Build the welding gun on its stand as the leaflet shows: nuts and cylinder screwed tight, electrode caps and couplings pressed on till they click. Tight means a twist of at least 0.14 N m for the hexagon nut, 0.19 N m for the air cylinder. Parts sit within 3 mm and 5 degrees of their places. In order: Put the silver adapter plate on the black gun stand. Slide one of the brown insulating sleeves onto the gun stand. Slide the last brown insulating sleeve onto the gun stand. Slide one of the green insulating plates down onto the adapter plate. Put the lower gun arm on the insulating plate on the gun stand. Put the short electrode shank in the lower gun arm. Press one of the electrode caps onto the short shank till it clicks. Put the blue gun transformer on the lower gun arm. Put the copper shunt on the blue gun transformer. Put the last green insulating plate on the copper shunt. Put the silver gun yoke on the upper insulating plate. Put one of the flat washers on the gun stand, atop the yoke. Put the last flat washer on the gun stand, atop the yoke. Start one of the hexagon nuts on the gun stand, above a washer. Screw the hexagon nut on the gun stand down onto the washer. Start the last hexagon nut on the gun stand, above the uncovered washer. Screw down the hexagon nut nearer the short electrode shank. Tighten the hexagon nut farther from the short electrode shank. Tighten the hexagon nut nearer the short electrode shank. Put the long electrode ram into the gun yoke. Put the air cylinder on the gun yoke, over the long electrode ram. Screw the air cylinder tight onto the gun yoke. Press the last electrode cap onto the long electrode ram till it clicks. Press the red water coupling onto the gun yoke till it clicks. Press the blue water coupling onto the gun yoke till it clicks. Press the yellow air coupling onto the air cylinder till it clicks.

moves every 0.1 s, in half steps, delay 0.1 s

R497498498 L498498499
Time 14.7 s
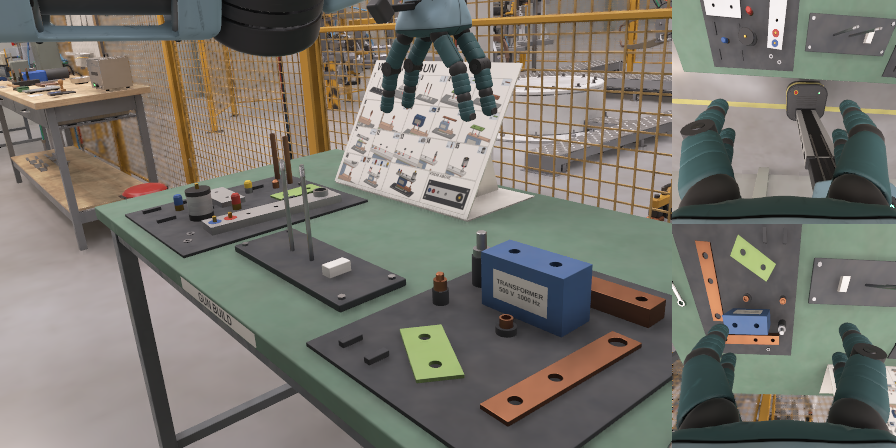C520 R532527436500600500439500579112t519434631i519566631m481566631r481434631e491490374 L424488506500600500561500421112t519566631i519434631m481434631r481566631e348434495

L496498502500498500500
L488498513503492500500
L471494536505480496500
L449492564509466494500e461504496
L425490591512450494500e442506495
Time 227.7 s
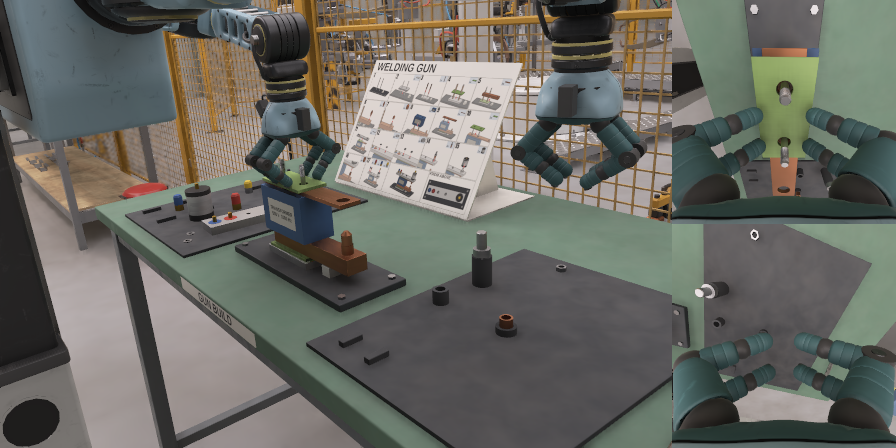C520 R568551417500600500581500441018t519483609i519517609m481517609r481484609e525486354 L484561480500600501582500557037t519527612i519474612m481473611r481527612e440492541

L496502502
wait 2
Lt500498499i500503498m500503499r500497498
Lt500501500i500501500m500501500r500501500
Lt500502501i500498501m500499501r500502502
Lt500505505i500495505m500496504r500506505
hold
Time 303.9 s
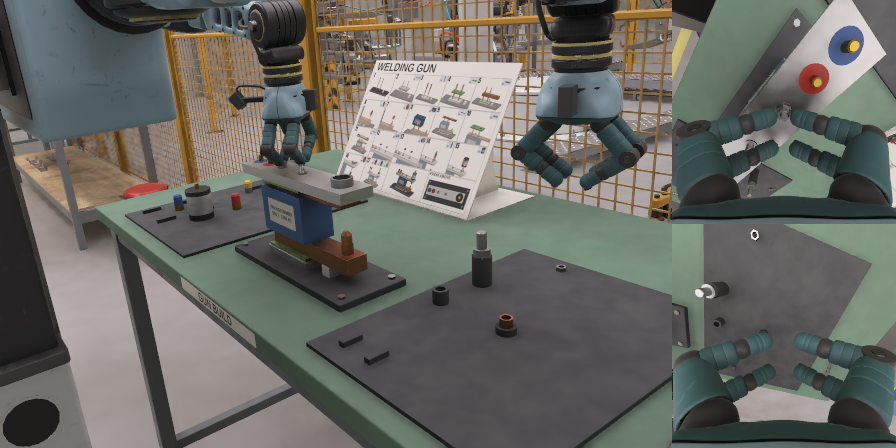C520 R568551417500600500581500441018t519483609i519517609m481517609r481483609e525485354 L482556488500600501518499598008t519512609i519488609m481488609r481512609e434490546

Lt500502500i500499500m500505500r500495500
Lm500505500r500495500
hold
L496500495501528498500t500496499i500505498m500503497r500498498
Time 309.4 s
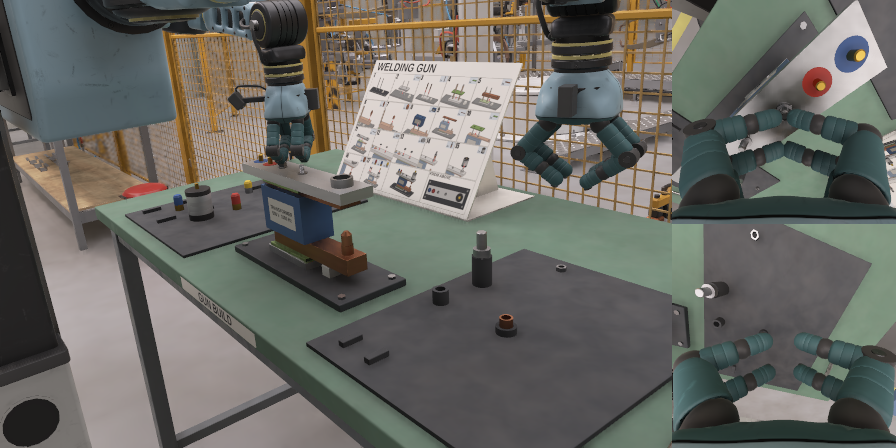C520 R568551417500600500581500441018t519483609i519517609m481517609r481484609e525485354 L483556488499600501517500598003t519510609i519490608m481494607r481506607e434490546

L481502482498650499500
L479502485500654500500t500493496i500509494m500507495r500493495
L475502490500654500500
L473502496500654500500t500492495i500510493m500508494r500492494
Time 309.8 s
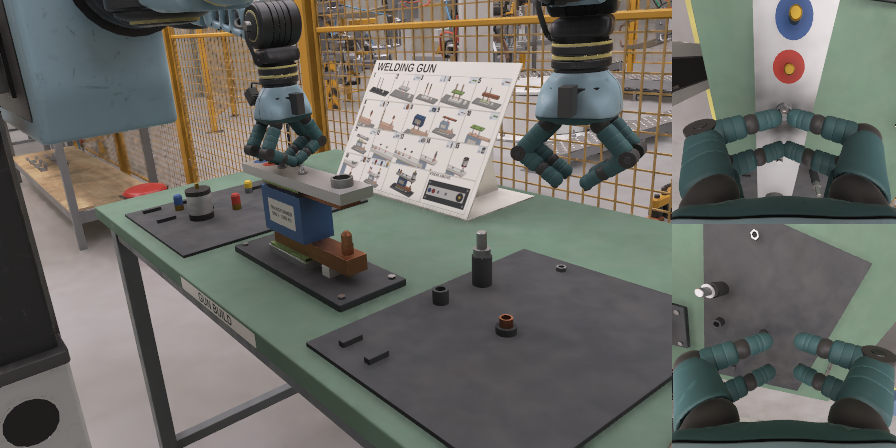C520 R568551417500600500581500441018t519483609i519517609m481517609r481483609e525486354 L480556485500600500583500556003t519510609i519490608m481495607r481506607e435488545

L473502500500654500500t500492494i500511492m500508493r500492493
L474502506499654502500e486486510
L475502512499654502500t500491493i500513491m500509492r500491492e486480510
L477502515499656502500
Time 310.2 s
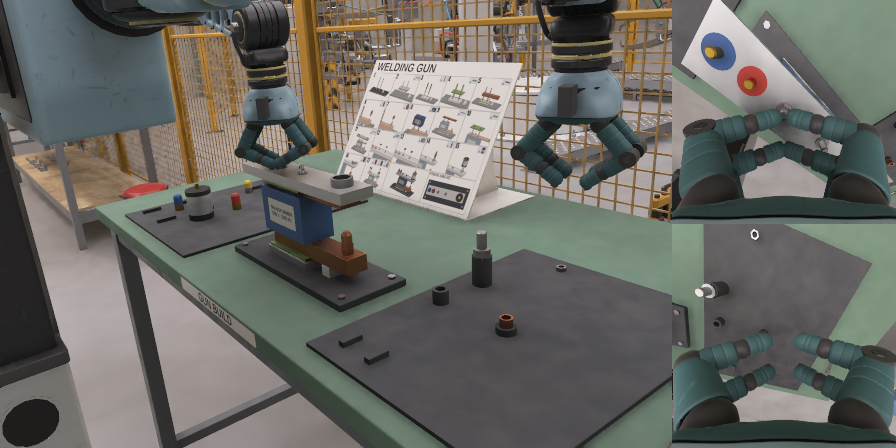C520 R567551417500600500581500441018t519483609i519517609m481517609r481483609e525485354 L476556484500600501595500470003t519510609i519490608m481495607r481505607e434486546

L482502519500654500500i500514490m500510492r500490492
L487502522500654500500
L491502523500646500500t500492494i500511492m500508493r500492493
L496502517500604500500t500497498i500504498m500503498r500497498
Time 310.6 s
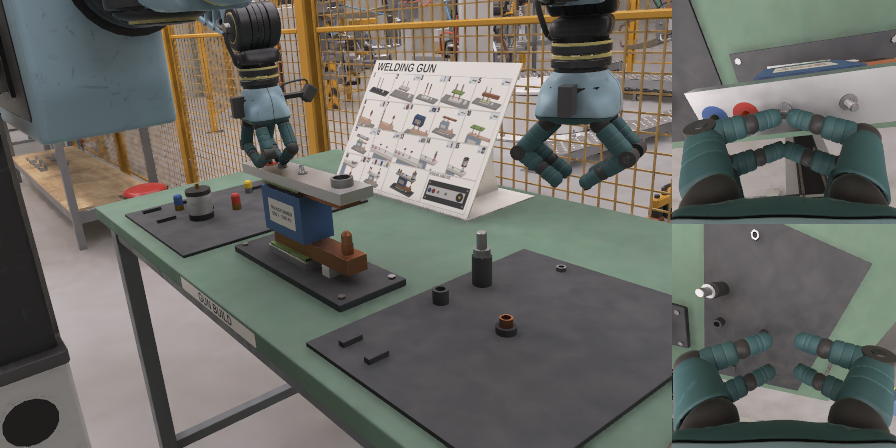C520 R567551417500600500581500441018t519483609i519517609m481517609r481483609e525486354 L473556487500600500536500407003t519510609i519490608m481495607r481505607e431483548

L496502509500556503500t500501500i500499500m500499500r500501500
L498502503t500504500i500496500m500497500r500503500
Lt500505500i500495500m500496500r500504500
L497502500500502500500
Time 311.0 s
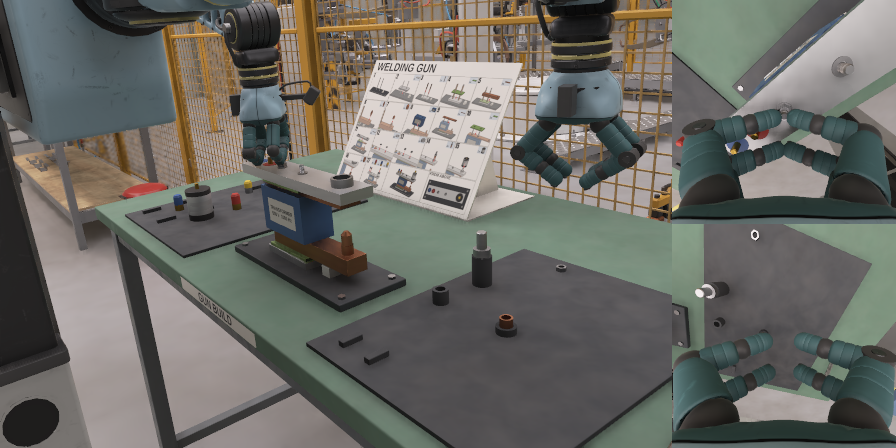C520 R568551417500600500581500441018t519483609i519517609m481517609r481483609e525485354 L473556489500600500491500400005t519510608i519490608m481493607r481507608e429483549

Lt500501500
Li500500501m500496501r500504501
L497498498500492500500m500496501
L499498492500450500500m500496501
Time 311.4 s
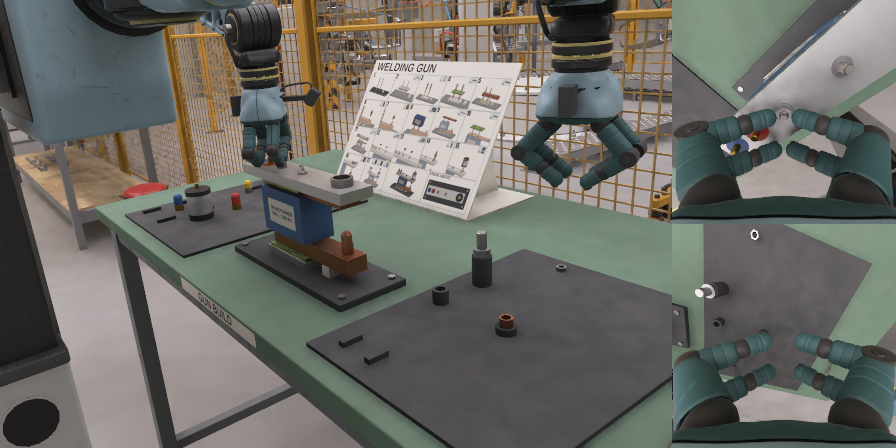C520 R568551417500600500581500441018t519483609i519517609m481517609r481484609e525485354 L473556489500600500490500401012t519514609i519486608m481490607r481510608e429483549

L500498486500402500500m500498501r500502501e515504493
L504500481501366498500e519506491
L508500479501352498500m500499501e522508489
L511500481501348498500
